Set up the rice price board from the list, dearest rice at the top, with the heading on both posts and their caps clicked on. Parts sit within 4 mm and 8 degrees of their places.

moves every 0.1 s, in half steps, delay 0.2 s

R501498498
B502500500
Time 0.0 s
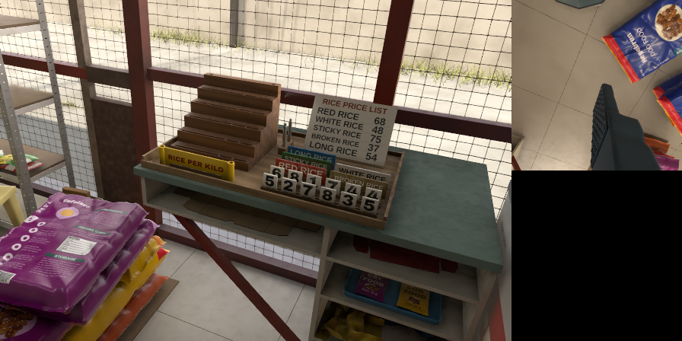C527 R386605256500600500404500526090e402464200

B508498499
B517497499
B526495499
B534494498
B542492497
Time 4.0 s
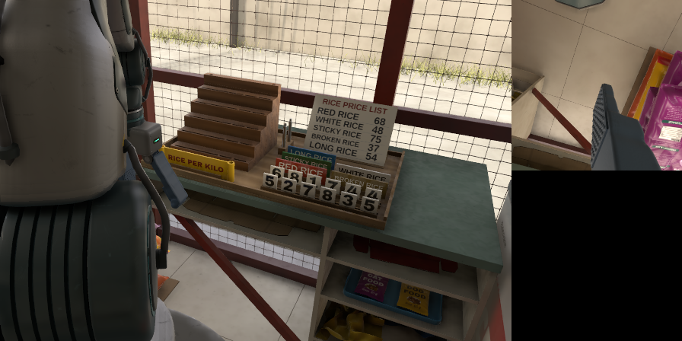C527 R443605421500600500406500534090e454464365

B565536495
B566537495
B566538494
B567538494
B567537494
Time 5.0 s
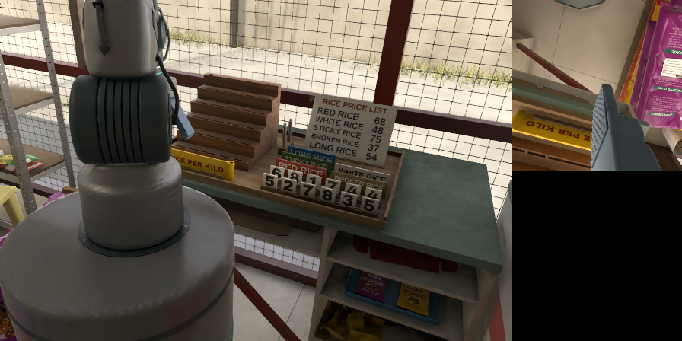C527 R437605499500600500407500538090e445464442

B555531495
B552529496
B549527496
B544525496
B540522497
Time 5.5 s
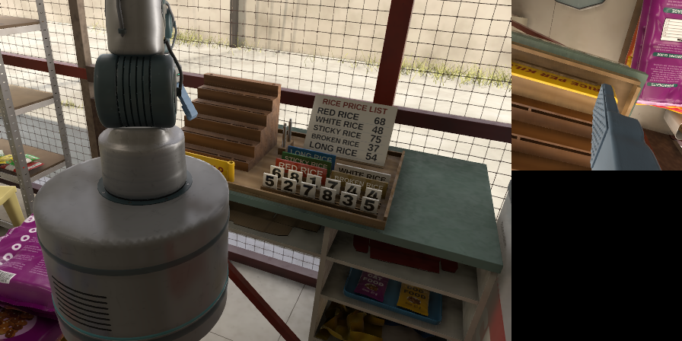C527 R435605532500600500408500539090e443464475

B535520497
B530517497
B525514498
B520511499
B515509499
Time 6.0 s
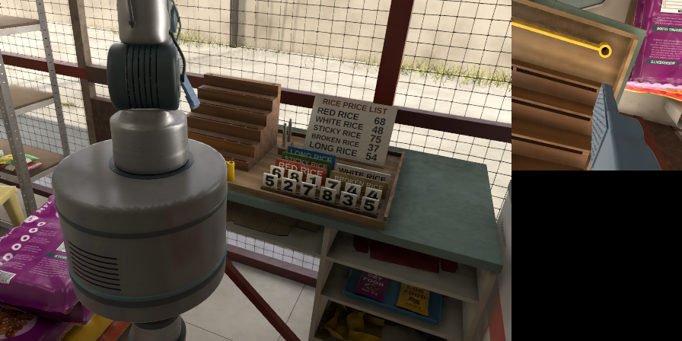C527 R434605552500600500409500540090e441464495

B509506499
hold
hold
hold
hold
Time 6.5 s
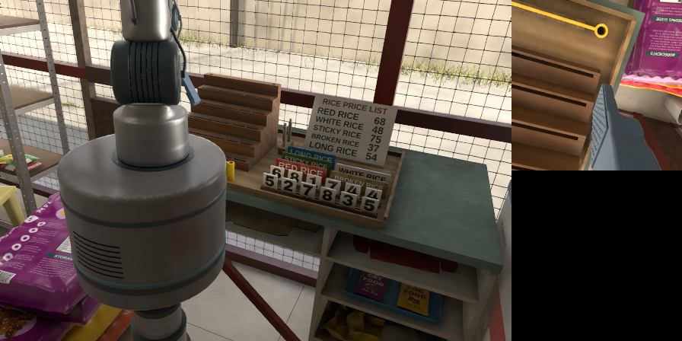C527 R434605557500600500409500541090e441464500

hold
E507499
E529496
E561491
E596485
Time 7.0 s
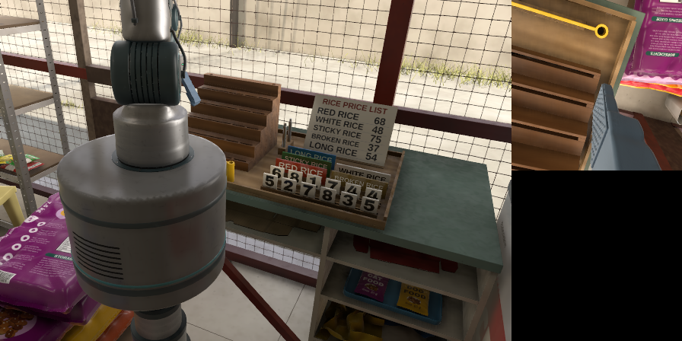C527 R434605557500600500409500541090e441464500

E624481
E640478
E642478
E630480
E605484
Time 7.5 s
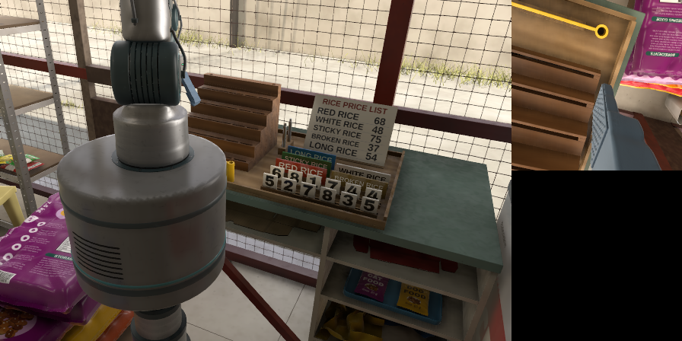C527 R434605557500600500409500541090e441464500

E569490
hold
hold
hold
hold
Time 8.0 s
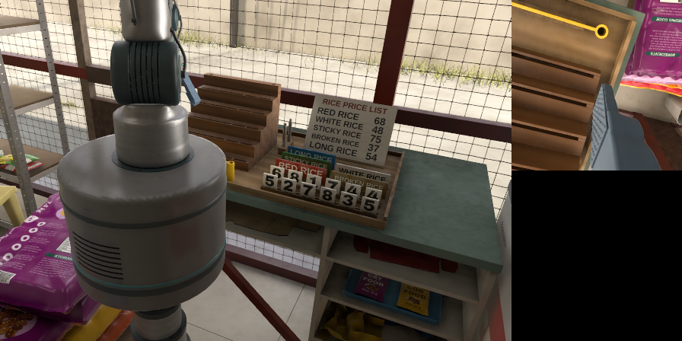C527 R434605557500600500409500541090e441464500

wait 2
R511496491500496500460
R526492484500490500460
R546490475500484500460
R564486467500478500460
R580484457500472500470
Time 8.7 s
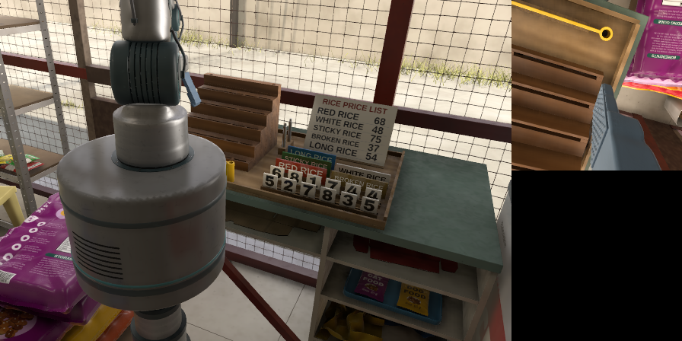C527 R437604555500600500407500536061e443463498

R591482451500466500500
R596482450500464500500
R598482450500464498500
R598482449500464498500
R597484448500464498500
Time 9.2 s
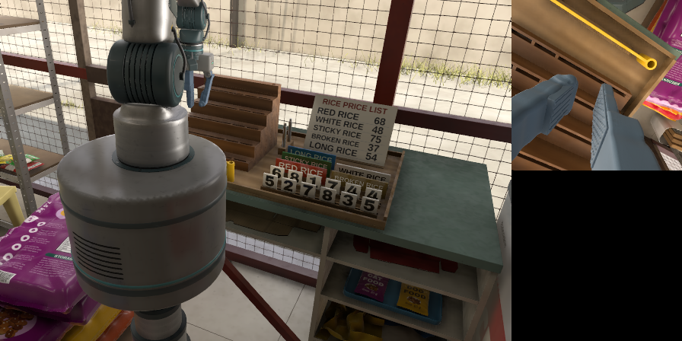C527 R459600545499600500400499509020e453458488

R598482448500464498500
R598482449498464498500
R598482449498464498500
R596484450498464498500
R597482450499464498500
